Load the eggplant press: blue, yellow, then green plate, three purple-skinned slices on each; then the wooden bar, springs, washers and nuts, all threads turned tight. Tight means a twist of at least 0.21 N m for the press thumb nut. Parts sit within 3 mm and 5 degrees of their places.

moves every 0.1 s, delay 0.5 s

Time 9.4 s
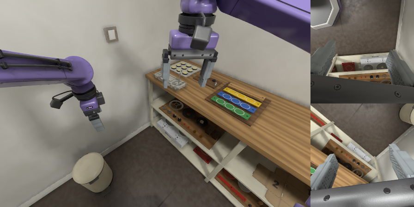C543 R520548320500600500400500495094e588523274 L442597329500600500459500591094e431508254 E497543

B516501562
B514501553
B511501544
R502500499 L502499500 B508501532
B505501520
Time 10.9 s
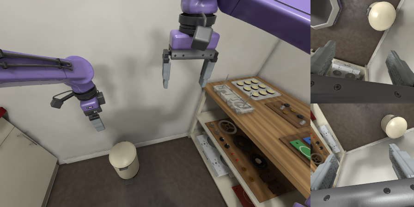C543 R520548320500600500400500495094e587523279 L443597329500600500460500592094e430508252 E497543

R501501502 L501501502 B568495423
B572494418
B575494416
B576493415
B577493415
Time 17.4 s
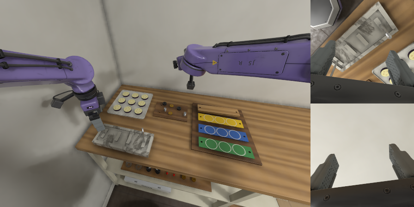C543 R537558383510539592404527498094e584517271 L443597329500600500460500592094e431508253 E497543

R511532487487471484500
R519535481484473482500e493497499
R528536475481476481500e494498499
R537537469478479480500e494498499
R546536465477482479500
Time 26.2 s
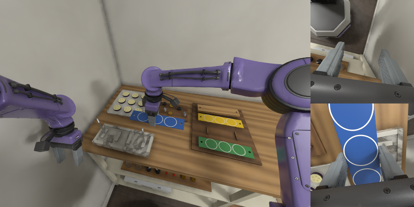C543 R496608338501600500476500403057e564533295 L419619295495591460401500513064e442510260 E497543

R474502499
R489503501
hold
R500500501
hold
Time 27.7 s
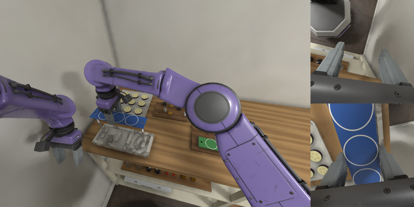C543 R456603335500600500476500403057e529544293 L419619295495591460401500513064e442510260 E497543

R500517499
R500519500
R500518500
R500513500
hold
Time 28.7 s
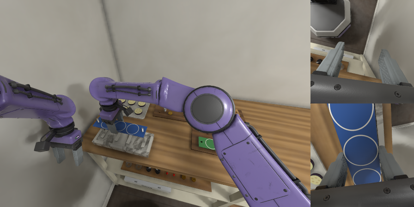C543 R456616334500600500476500403057e529547294 L419619295495591460401500513064e442510260 E497543

R500531500
R500538500
R500542500
R500542500e498522507
R500535500e500522508
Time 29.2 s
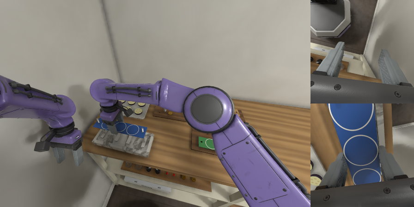C543 R456618334500600500476500403057e529547295 L419619295495591460401500513064e442510261 E497543

R500526500e501519507
R500514500e501511504
R501507500500500500510
R500501500500500500509
hold
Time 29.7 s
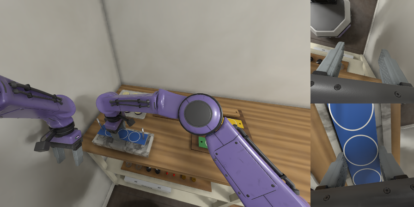C543 R456634334500600500476500403057e528554297 L419619295495591460401500513064e442510260 E497543

R500500500
hold
hold
R500498500
R500491500
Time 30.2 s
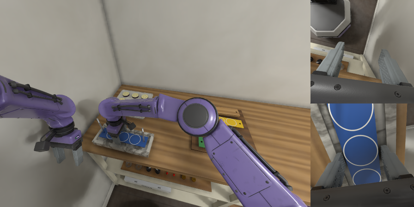C543 R456639334500600500476500403066e528559299 L419619295495591460401500513064e442510260 E497543

R500481500
R500462500
R500445500 L500498500
R501429500e506470492 L500491500
R504423500e507470491 L501481502501500500500
R517428503e518469494 L502466512503500500500
R534440507e532469497 L505457527506501499500
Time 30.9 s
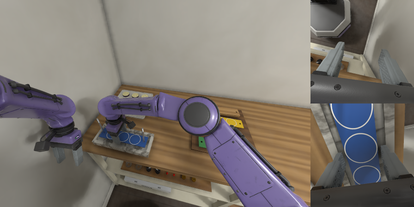C543 R456636334500600500476500403066e528558299 L419619295495591460401500513064e442510260 E497543

R555465512e549472504 L509464551511502498500
R569490515e561480508 L512479571515503498500
R577509518500500499500e567488509 L514494585518503497500
R579518519e568495507 L515500591519503497500
R579521518e566500504 L515502591520503497500
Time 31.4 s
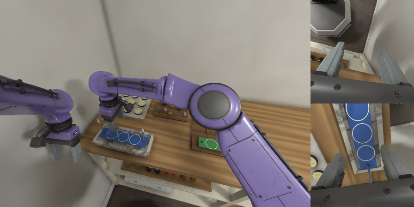C543 R458608334500600500476500403066e532546296 L419612297495592461401500513064e443509257 E497543

R579521516e564504501 L515501591521504497500
R580521516e562507498 L515500590521504496500
R580521517e559510495 L516500591521504496500
R580522518e556513492 L516501592521504495500
R579522518e553516490 L515502592521504496500
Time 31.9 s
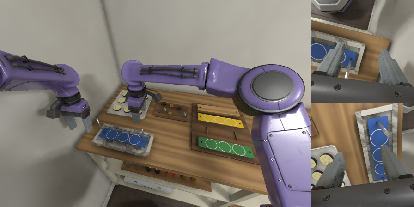C543 R486605340500600501476501403066e555538297 L424605326497598482401500517064e441511262 E497543

R579522517e550517488 L515505591520503495500
R579521516e548519486 L515511586520503496500
R578521516e543519485 L512532571517503496500
R579521517e539521485 L509553553513502497500
R578520517e535521485 L505570531508501498500
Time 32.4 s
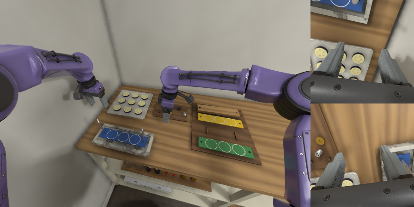C543 R518613348500600501476501403066e581540296 L430605363502600509403500522064e438521278 E497543

R578520517e531521485 L502574516
R578520517e527521486 L500563505
R578519517e522520488 L500547501
R576519516e518518490 L500527499
R570517515e514517492
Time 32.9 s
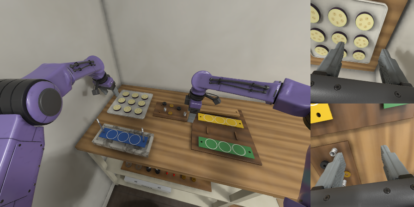C543 R550621355500600500476500403066e600548291 L435615393508595530404500527064e436540294 E497543

R556514512500501499500e509515496
R540510508e505510498
R522505505 L499500500
R509502502
hold
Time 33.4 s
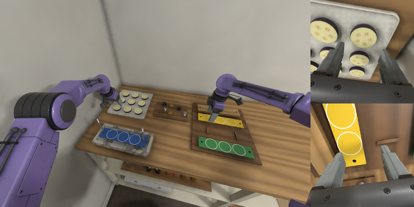C543 R582629361500600500476500403066e611556285 L436636395509594533404500526064e436553299 E497543

hold
hold
hold
L500508499
L500517499
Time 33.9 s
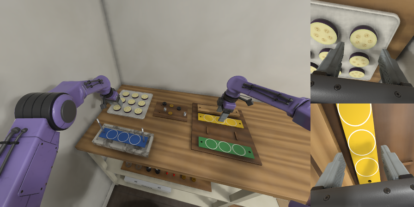C543 R596633364500600500475500403066e614561284 L436637395509594533404500526064e436553300 E497543

L500522498
L500520499
L500513500
L500506500500501500480
hold
hold
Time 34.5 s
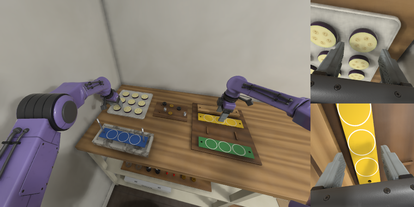C543 R595633364500600500475500403066e613561284 L436640395509594533404500526064e436554300 E497543

hold
L500499500
L500492500
L500481500
L500461500
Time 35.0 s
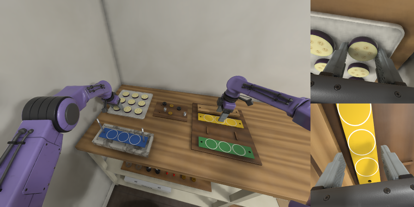C543 R595633364500600500475500403066e614560284 L436644395509594533404500527051e435557301 E497543

L501444497
L506436484500504500500
L513440468500509500500
L521462449500515500500
L527485434499520500500
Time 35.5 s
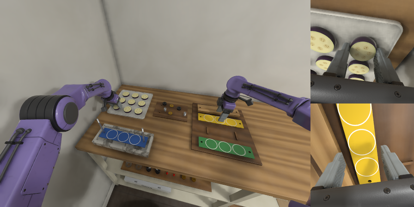C543 R596633364500600500475500403066e614560284 L436641395509594533404500527046e435556300 E497543

L530505425499522500500
L531514422499523500500
L532518422499524500500e489468465
L532518422499524500500e488474468
L531518424499523500500e488479472
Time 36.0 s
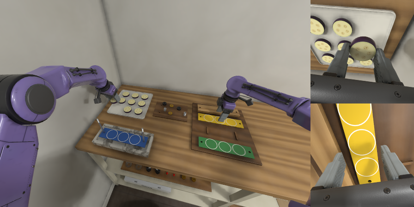C543 R595633364500600500475500403066e613561284 L440619385512594533407499537046e435537292 E497543

L529517428499521499500e487484475
L523514442499517499500e489489482
L516510458499513500500e492493488
L509505477e495497494
Le498499497
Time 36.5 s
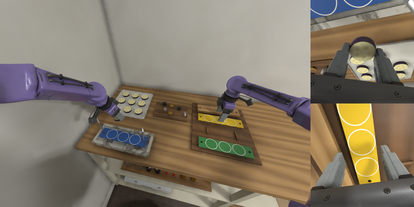C543 R595633364500600500475500403066e614561284 L452625354521594527423499564046e431520276 E497543

hold
hold
L500500499
hold
L500504499
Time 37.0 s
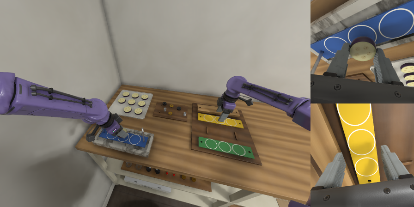C543 R595633364500600500475500403066e614560284 L460629334526594522438499578046e428515269 E497543

L500511500500500499500
L499517500
L499518500
L499514500
hold
L500503500500500500518
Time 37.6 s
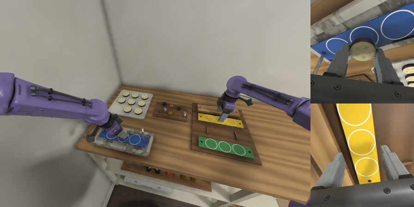C543 R595633364500600500475500403066e614560284 L460630334526594521438500578046e427515269 E497543

hold
L500500500
hold
L500495500
L500486500
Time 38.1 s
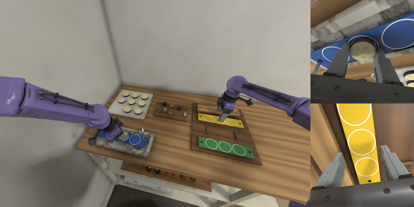C543 R596633364500600500475500403066e614560284 L460635334527594521438500578046e426518273 E497543

L499481512500497501500
L497482532499491501500
L494491556498484502500
L492502573498479502500
L491510582497476503500
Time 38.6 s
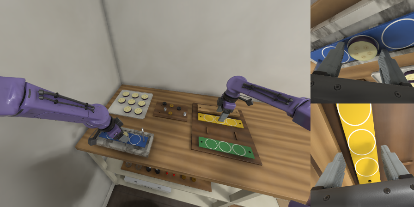C543 R596633364500600500475500403066e614560284 L460635334527594521438500578064e426518273 E497543

L491514585498475503500
L492514584498475502500
L492514581498476502500
L493513570498479501500
L495510554499484501500
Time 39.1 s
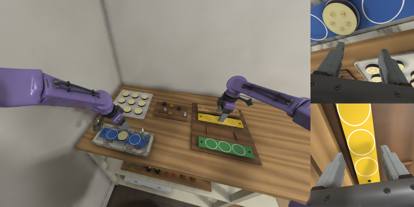C543 R595633364500600500475500403066e614560284 L458630352521595523425501566064e433520277 E497543

L497507534500490501500
L498503517
hold
hold
hold
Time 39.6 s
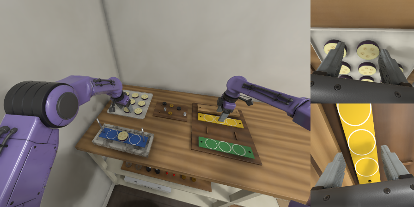C543 R595633364500600500475500403066e614560284 L455636384511597524408501538064e444542295 E497543

hold
hold
L499508500500499500500
L499516499
L499522499
L499520500
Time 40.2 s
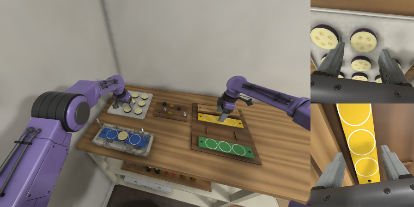C543 R595633364500600500475500403066e614560284 L454637390508597525405500533064e445552299 E497543

L499513500
L500506500500500500481
hold
hold
hold
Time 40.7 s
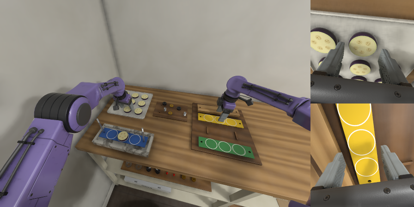C543 R595633364500600500475500403066e614560284 L454641390508597525405500532064e445554300 E497543

L500499500
L500492500
L500482498500501500500
L503467490500505500500e503470489
L508457477500511500500
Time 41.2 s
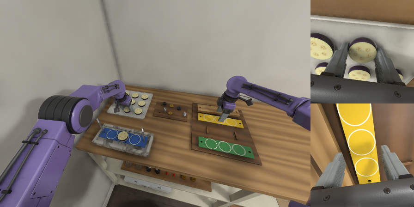C543 R595633364500600500475500403066e614560284 L454644390508597524405500532049e445557301 E497543

L516463456500521500500
L523477438500529500500
L527490425500535500500
L529496420499538500500
L529498418499539500500
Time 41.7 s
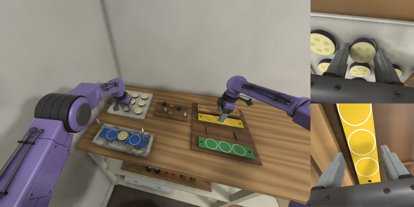C543 R596633364500600500475500403066e614560284 L454640389509597524406500533046e445553299 E497543

L529499418499539500500
L528499420499538500500
L526498426499535500500
L521498440499528500500
L515499457499520500500
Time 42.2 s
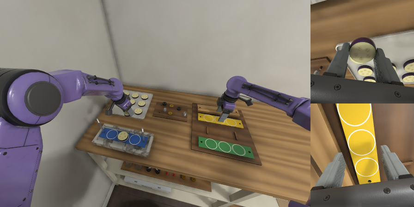C543 R595633364500600500475500403066e613561284 L462630366517596520425499566046e443530287 E497543

L508500476499512500500
hold
L501500497
hold
hold
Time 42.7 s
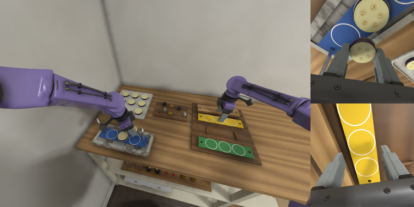C543 R595633364500600500475500403066e613561284 L473630336524597510466499594046e436518275 E497543

L500507499
L500514499500500499500
L500518499e503508510
L499517500
L499511500
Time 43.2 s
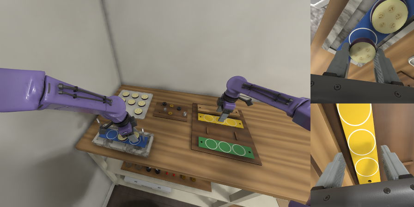C543 R595633364500600500475500403066e614561284 L475630329525597506476500597046e434517273 E497543

L500506500500500500518
L500501500
hold
hold
L500498500
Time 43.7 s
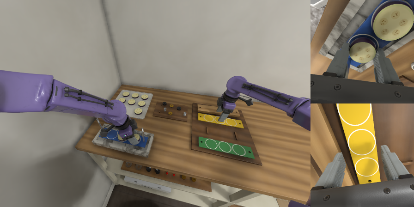C543 R596633364500600500475500403066e614560284 L475635329526596506476500597046e435519275 E497543

L500491500
L498484503500502501500
L491480516499511506500
L482482533498522512500
L474491552499532518500
L468501563500538522500
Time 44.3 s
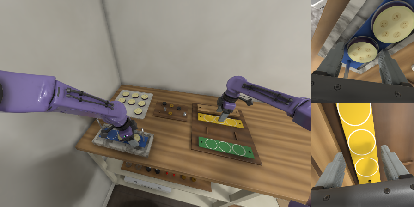C543 R595633364500600500475500403066e614560284 L475636329526596506476500597064e435520276 E497543

L466507570503541523500
L465508572506542523500
L465508573509542522500
L465508574512542522500
L467508575515543520500
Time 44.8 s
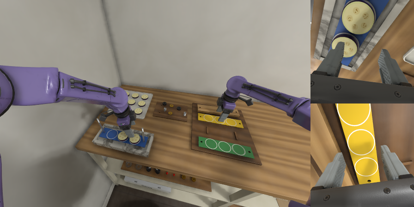C543 R595633364500600500475500403066e614561284 L469629341513599500501500600064e437521278 E497543

L469507577517543518500
L470507578519543516500
L471506578521542514500
L473506576522542511500
L477505571522539508500
